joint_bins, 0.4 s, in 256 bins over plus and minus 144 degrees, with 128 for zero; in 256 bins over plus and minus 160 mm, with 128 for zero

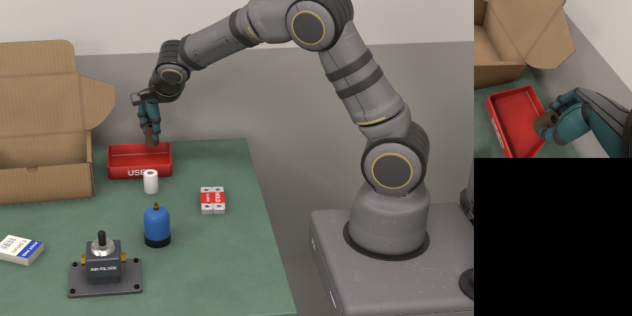R joints 23 26 -14 97 -31 31 59, 456 -334 81, 0 0 -100, 34 -94 0, 20, tips 13 21 104, 21 54 105, 5 54 106. Torso joints 562. Base. Camera 461 1104 808, -11 -87 -48, -99 12 1

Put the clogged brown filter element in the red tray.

128 132 128 130 124 124 134 18 128 128 128 128 128 128 128 128 128 128 128 128 128
